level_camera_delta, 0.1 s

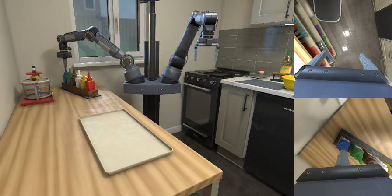R -715 194 1589, -2 100 1, 99 2 -12, 0. L 352 92 1100, 0 100 0, 100 0 0, 110. Base. Camera 395, 0 29 96, 100 0 0

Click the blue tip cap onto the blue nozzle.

R499501499500500499500 L498499500500500500500 B500500500
